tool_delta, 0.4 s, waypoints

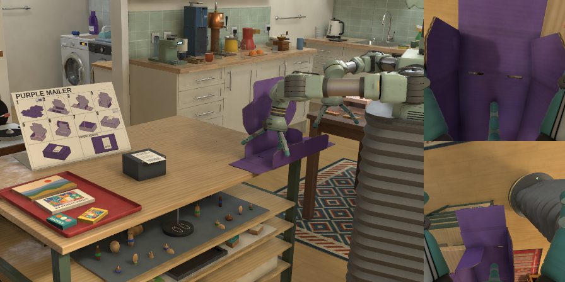R 544 604 2225, 6 100 6, 18 4 -98, 142, tips 0 -108 127, 95 55 129, -97 56 128. L 255 665 1977, -13 98 -16, -98 -11 14, 142, tips 0 115 124, 97 -60 125, -57 -33 148. Base. Camera 1587, 1 30 95, 100 -3 0

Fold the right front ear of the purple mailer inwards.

R543546544500500486500t500499499i500500500m500500500 L502498517498507500500t500495503i502505501m488494497 B500500500
